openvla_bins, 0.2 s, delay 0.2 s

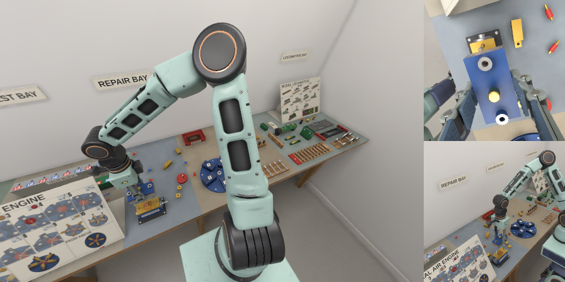R -282 200 563, 0 70 71, -41 -65 64, 49. Base. Camera 714, 0 -70 -71

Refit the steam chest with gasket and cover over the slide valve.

128 134 132 128 129 129 70 128 128 128
